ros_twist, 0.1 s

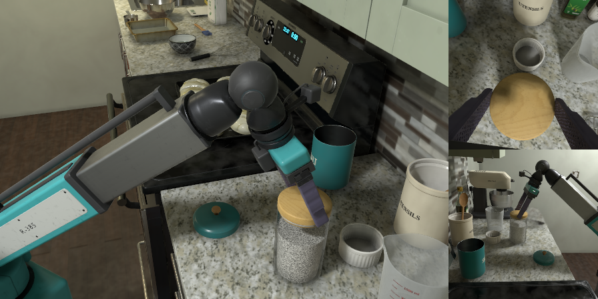R 329 -642 182, 31 -28 -91, -67 -75 1, 98. Camera -275 -816 685, 73 42 -54, 49 -87 -1

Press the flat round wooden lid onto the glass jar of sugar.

twist: {linear: {x: 0.000, y: 0.000, z: 0.014}, angular: {x: -0.02, y: -0.02, z: -0.03}}
gripper: {position: 0.120}
